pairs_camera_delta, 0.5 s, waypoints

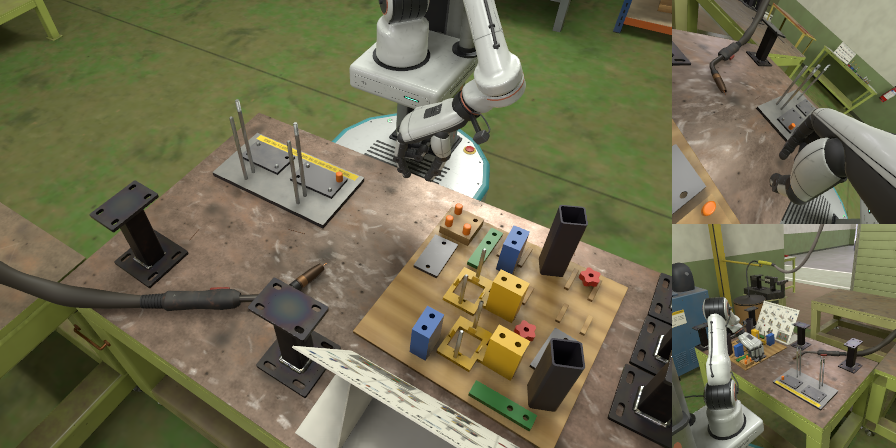R 191 -119 1234, 3 65 76, -96 -18 20, 15, tips 21 41 177, 22 93 178, 9 61 105, -14 57 94, -31 55 84. Base. Camera 981, -5 -65 -76

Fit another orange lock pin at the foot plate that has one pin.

position x=+102 y=+43 z=-24 rotation rx=+0.1 ry=+2.3 rz=+1.2 grip=-1 thumb thumb_x=+0 thumb_y=-1 thumb_z=-1 index index_x=+0 index_y=+0 index_z=+0 middle middle_x=+0 middle_y=+0 middle_z=+0 ring ring_x=+0 ring_y=+0 ring_z=+0 little little_x=+1 little_y=+0 little_z=-1
